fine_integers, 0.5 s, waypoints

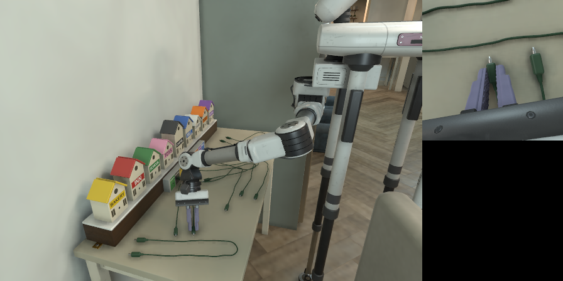R 568 445 17, -20 46 -87, 91 40 1, 12. Base. Camera 257 1086 642, 32 -86 -40, -94 -34 -3
56793,44549,1729,-14595,-22457,-3992,1172,0,0,0

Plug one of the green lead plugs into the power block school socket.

58119,41750,5348,-15362,-21968,-4154,0,18,2,-3
